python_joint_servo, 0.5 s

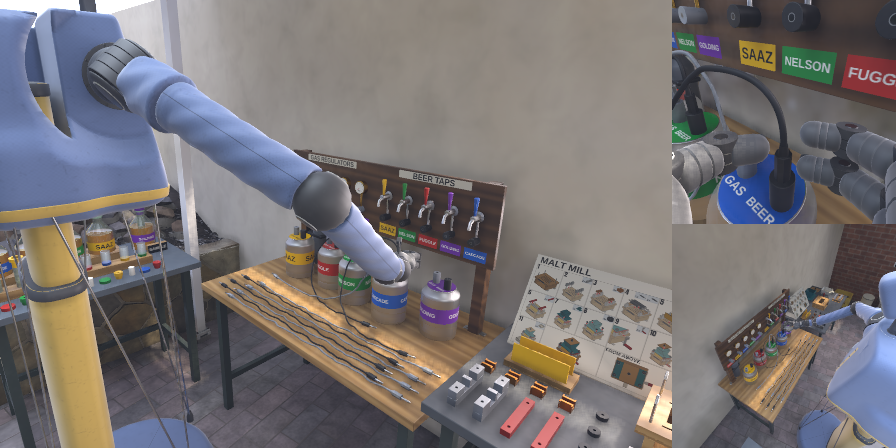R joints 42 60 -83 79 17 24 158, 878 -405 265, 73 65 -22, 66 -75 -3, 23, tips 0 -23 160, 15 22 160, -15 22 160. Torso joints 937. Base. Camera -210 -1355 845, 61 73 -31, 77 -63 2
arm.servo_j([0.737, 1.043, -1.445, 1.378, 0.303, 0.419, 2.763])
arm.gripper.move(0.023)
arm.move_thumb(0.000, -0.023, 0.160)
arm.move_index(0.015, 0.022, 0.160)
arm.move_middle(-0.015, 0.022, 0.160)
torso.move(0.937)
base.move(0.000, 0.000, 0.000)

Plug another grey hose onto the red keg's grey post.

arm.servo_j([0.746, 1.060, -1.436, 1.405, 0.285, 0.408, 2.763])
arm.gripper.move(0.022)
arm.move_thumb(0.000, -0.023, 0.159)
arm.move_middle(-0.015, 0.021, 0.160)
